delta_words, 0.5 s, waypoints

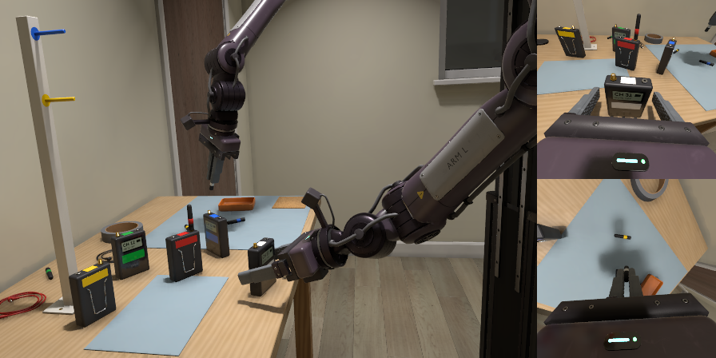R -148 227 1086, -26 94 24, -55 -35 76, 8. L -32 320 748, -84 36 41, 44 0 90, 95. Base. Camera 1145, -1 22 98, 100 6 0

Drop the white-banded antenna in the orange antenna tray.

R down 28 away 111 tipnear 7 cw 35 tipleft 15 close 8 L right 19 up 16 near 10 tipaway 0 B500500500
